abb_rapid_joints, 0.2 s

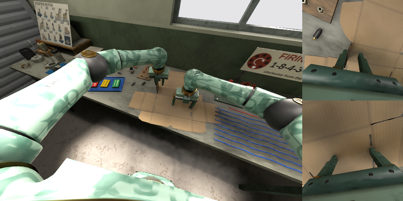R joints 82 19 -90 76 103 -96 88, 545 -91 15, 4 0 -100, -1 -100 0, 96. L joints 94 8 -101 51 109 -78 68, 653 71 65, 22 -6 -97, 0 -100 6, 34. Torso joints 301. Base. Camera 152 16 511, 61 13 -78, 22 -98 0
T_ROB_R: MoveAbsJ [82.1,19.1,-90.0,76.2,103.3,-96.1,88.3], vmax, fine, tool0;
T_ROB_R: g_MoveTo 95.7;
T_ROB_L: MoveAbsJ [93.7,8.0,-101.4,51.4,109.4,-78.0,68.0], vmax, fine, tool0;
T_ROB_L: g_MoveTo 33.6;
Set_torso [301.5];
Set_base [0.0,0.0,0.0];

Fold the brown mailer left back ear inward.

T_ROB_R: MoveAbsJ [81.3,18.5,-90.4,75.2,102.0,-95.2,87.7], vmax, fine, tool0;
T_ROB_R: g_MoveTo 96.0;
T_ROB_L: MoveAbsJ [93.7,5.8,-101.8,47.2,110.2,-80.8,66.7], vmax, fine, tool0;
T_ROB_L: g_MoveTo 18.8;
Set_base [0.1,0.1,0.0];
